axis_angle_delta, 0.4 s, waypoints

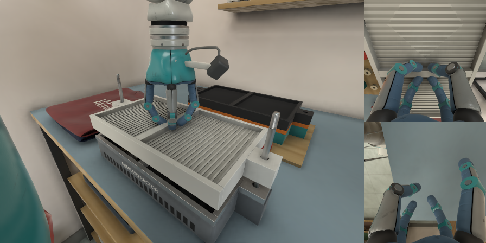R 398 -115 229, 0 0 -100, 80 -61 0, 20, tips 0 -20 123, 75 0 122, 0 14 124, -32 0 123. L 319 289 107, 0 1 -100, -62 -79 0, 17, tips 0 16 121, 16 0 122, 0 -15 122, -15 0 122. Base. Head 47 27. Camera 139 67 249, 61 65 -45, 73 -68 0

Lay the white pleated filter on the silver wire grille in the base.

right position: 0.0 0.0 0.0; gripper: 2.1; thumb: 0.0 0.0 0.0; index: 0.0 0.0 0.0; middle: 0.0 0.0 0.0; ring: 0.0 0.0 0.0
left position: 0.0 0.0 -1.0; rotation: -0.79 0.60 -0.14 0.8; gripper: 0.2; thumb: 0.0 -1.4 -0.8; index: -2.4 0.1 -1.5; middle: 0.3 2.4 -1.6; ring: 2.3 0.1 -1.4
base: 0.0 0.0 0.0
head: -0.2 0.0
